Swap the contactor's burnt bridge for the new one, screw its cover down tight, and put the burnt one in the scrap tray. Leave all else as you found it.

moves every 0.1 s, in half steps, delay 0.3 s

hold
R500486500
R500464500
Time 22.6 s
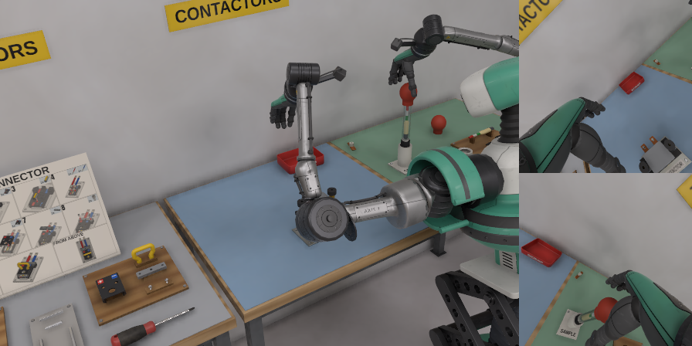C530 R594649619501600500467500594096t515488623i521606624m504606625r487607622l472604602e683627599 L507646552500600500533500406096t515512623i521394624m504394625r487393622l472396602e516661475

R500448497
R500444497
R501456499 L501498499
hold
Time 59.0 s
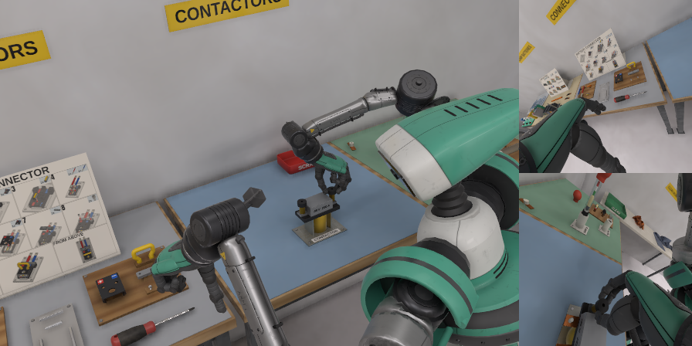C530 R531691550499600500595501533018t516529624i524563626m506562625r490543556l478541551e586628558 L456646410500600500581500442096t515512623i523394624m506394625r490460566l479461560e507661351

R501500501501380499500
R501498501503380500500
R500498500503380500500e598552547
R500498500501380499500e605580551
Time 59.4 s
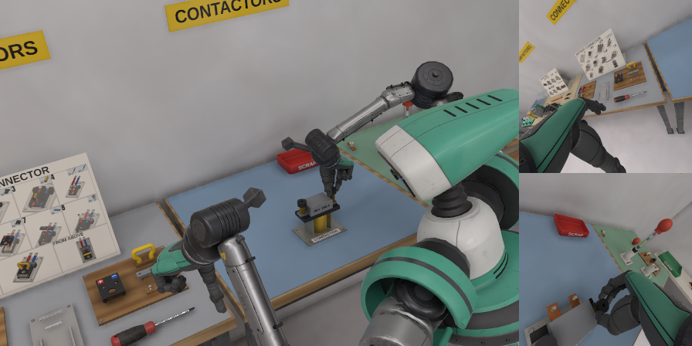C530 R531691550500600500539500592018t515530624i524563626m506563625r490543556l478541551e595623558 L456646410500600500581500442096t515512623i523394624m506394625r490460566l479461560e507662351

R501500501501380499500
R501500501501380499500
R501498501501382499500
R501498501501384499500t500511497
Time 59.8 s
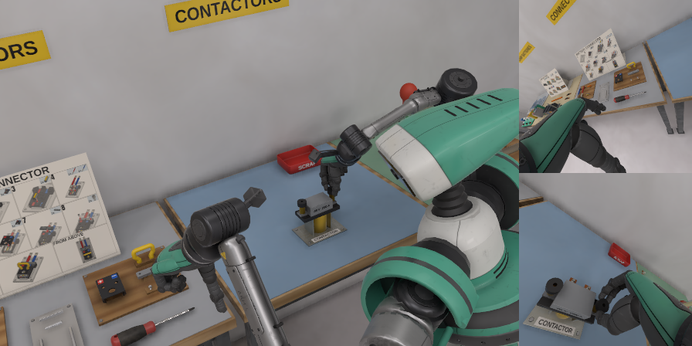C530 R531691549500600500458500591018t515530624i524563626m506563625r490543556l478541551e613633567 L456646410500600500581500442096t515512623i523394624m506394625r490460566l479461560e507661351

R501498501501404501500t500505499i499497499m500498499
R501498501499434501500t500499500i500499500m500500499
R501498501499464501500i500501500m500501500
Rt499498500i500501500m500502500
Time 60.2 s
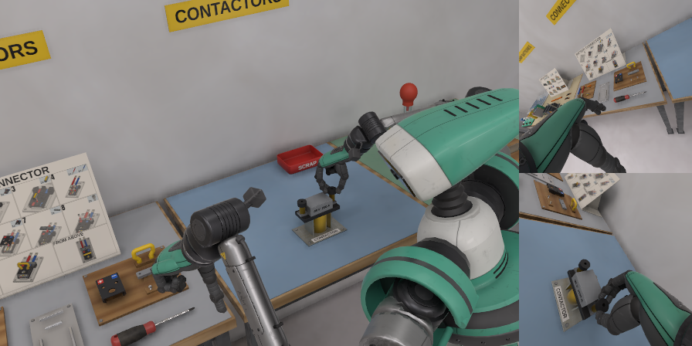C530 R531691549500600501406500533018t515530624i524563626m506563625r490543556l478541551e633649570 L456646410500600500581500442096t515512623i523394624m506394625r490460566l479461560e507661351

R500500500t499498500i500502500
R500500500499500499500t500497500i500503500m500503500
Rt500496500i500505499m500505500r500499502l500499503
Rr500498506
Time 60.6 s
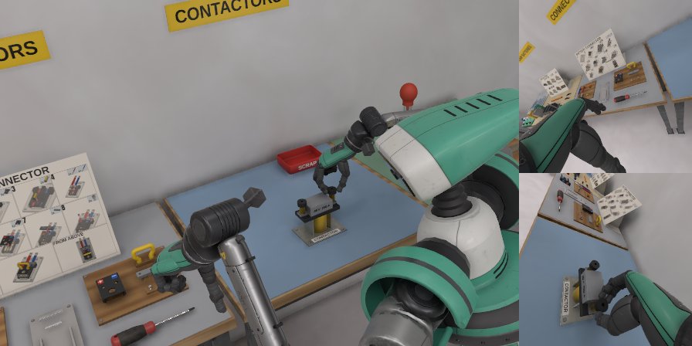C530 R531691550499600501401499511022t516528624i524565626m506565625r490543556l478541551e637653570 L456646410500600500581500442096t515512623i523394624m506394625r490460566l479461560e507661351

Rr500499504l501497504
R500500500500510500500r500497504l501499504
R501500499500546500500i499500500r500498504l501499504
R500498497500584500500l500501503
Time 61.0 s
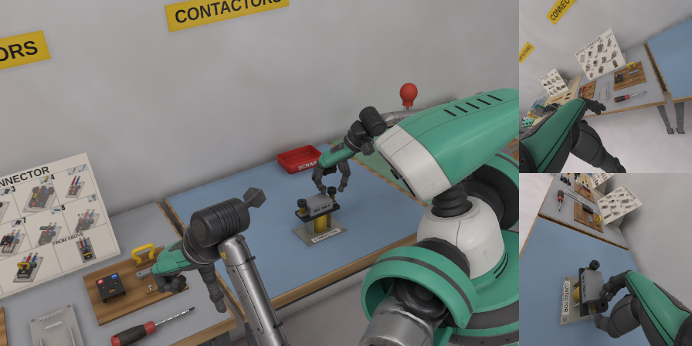C530 R531691550499600501401499510031t515524624i524570625m506570625r490541560l478540554e637653570 L456646410500600500581500442096t515512623i523394624m506394625r490460566l479461560e507661351

R500496497499608501500r500500502l500500502e438444502
R499494499499614501500r500500502
R497496500501616501500r500501501
R499498499500616500500r500501501e386430483
